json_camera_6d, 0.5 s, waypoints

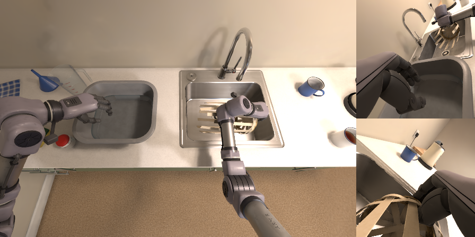R 396 -24 759, 27 35 90, 94 -27 -18, 1, tips 15 38 123, 21 55 125, 5 53 124, -11 55 121, -29 51 109. L -280 -8 546, 13 30 95, -75 65 -10, 32, tips 15 -24 124, 23 -70 125, 5 -71 125, -13 -71 122, -33 -71 109. Base. Head 0 66. Camera 910, 0 -41 -91
{"right": {"position": [0.396, -0.024, 0.759], "rotation": [-0.182, -0.896, 0.405, 0.945, -0.274, -0.180], "gripper": 0.001, "thumb": [0.015, 0.038, 0.123], "index": [0.021, 0.055, 0.125], "middle": [0.005, 0.053, 0.124], "ring": [-0.011, 0.055, 0.121], "little": [-0.029, 0.051, 0.109]}, "left": {"position": [-0.280, -0.008, 0.546], "rotation": [0.643, 0.700, -0.309, -0.754, 0.649, -0.100], "gripper": 0.032, "thumb": [0.015, -0.024, 0.124], "index": [0.023, -0.070, 0.125], "middle": [0.005, -0.071, 0.125], "ring": [-0.013, -0.071, 0.122], "little": [-0.033, -0.071, 0.109]}, "base": [0.000, 0.000, 0.000], "head": [0.002, 1.151]}

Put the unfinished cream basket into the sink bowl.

{"right": {"position": [0.395, -0.008, 0.831], "rotation": [-0.176, -0.899, 0.401, 0.959, -0.248, -0.135], "gripper": 0.000, "thumb": [0.016, 0.045, 0.122], "index": [0.021, 0.048, 0.122], "middle": [0.005, 0.049, 0.122], "ring": [-0.011, 0.053, 0.120], "little": [-0.029, 0.052, 0.109]}, "left": {"position": [-0.280, -0.008, 0.546], "rotation": [0.644, 0.699, -0.310, -0.753, 0.650, -0.099], "gripper": 0.032, "thumb": [0.015, -0.023, 0.124], "index": [0.023, -0.070, 0.125], "middle": [0.005, -0.071, 0.125], "ring": [-0.013, -0.071, 0.122], "little": [-0.033, -0.071, 0.109]}, "base": [0.000, 0.000, 0.000], "head": [0.001, 1.151]}
